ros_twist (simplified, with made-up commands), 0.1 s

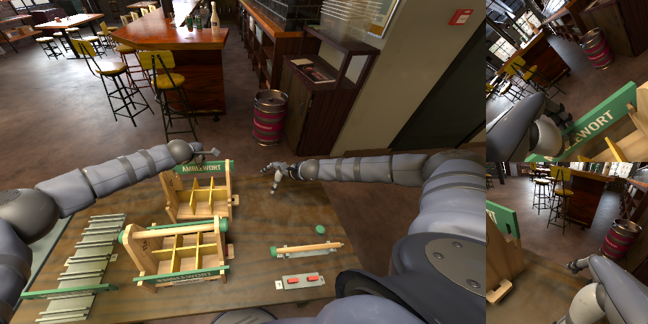R 539 -310 106, 9 44 -89, 99 -15 3, 96, tips 15 -12 123, 24 105 124, 7 106 126, -10 41 66, -21 39 59. L 663 -56 194, 13 -4 -99, -93 34 -13, 3, tips 15 -39 124, 23 -57 125, 6 -56 125, -10 -42 56, -22 -42 51. Base. Camera 125 -30 723, 65 -26 -72, -37 -93 0

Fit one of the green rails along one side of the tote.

right_twist: {linear: {x: 0.000, y: 0.000, z: 0.000}, angular: {x: 0.00, y: 0.00, z: 0.00}}
right_gripper: {position: 0.096}
right_thumb: {thumb_x: 0.000, thumb_y: 0.000, thumb_z: 0.000}
right_index: {index_x: 0.000, index_y: 0.000, index_z: 0.000}
right_middle: {middle_x: 0.000, middle_y: 0.000, middle_z: 0.000}
right_ring: {ring_x: 0.000, ring_y: 0.000, ring_z: 0.000}
right_little: {little_x: 0.000, little_y: 0.000, little_z: 0.000}
left_twist: {linear: {x: -0.001, y: 0.003, z: -0.054}, angular: {x: 0.00, y: 0.00, z: 0.00}}
left_gripper: {position: 0.000}
left_thumb: {thumb_x: 0.000, thumb_y: 0.000, thumb_z: 0.000}
left_index: {index_x: 0.000, index_y: 0.000, index_z: 0.000}
left_middle: {middle_x: 0.000, middle_y: 0.000, middle_z: 0.000}
left_ring: {ring_x: 0.000, ring_y: 0.000, ring_z: 0.000}
left_little: {little_x: 0.000, little_y: 0.000, little_z: 0.000}
cmd_vel: {linear: {x: 0.000, y: 0.000}, angular: {z: 0.00}}
